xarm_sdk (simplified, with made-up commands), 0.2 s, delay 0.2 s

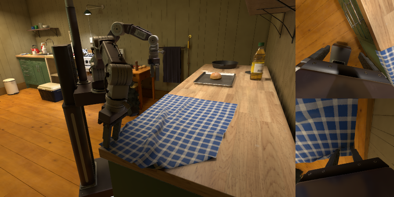R 56 -634 929, -20 18 -96, -68 -73 0, 43. L 437 -4 984, 0 0 -100, 0 -100 0, 110. Camera 52 -1214 1297, 24 90 -35, 96 -28 -5
right.set_servo_cartesian([55.9, -634.3, 928.9, 179.8, 15.8, -42.8])
right.set_gripper_position(329)
left.set_servo_cartesian([437.1, -4.4, 983.8, -179.9, 0.1, 0.0])
left.set_gripper_position(850)

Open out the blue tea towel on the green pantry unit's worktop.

right.set_servo_cartesian([56.2, -634.7, 926.1, 179.8, 15.8, -42.8])
left.set_servo_cartesian([437.0, -4.5, 983.8, -179.9, 0.1, 0.0])
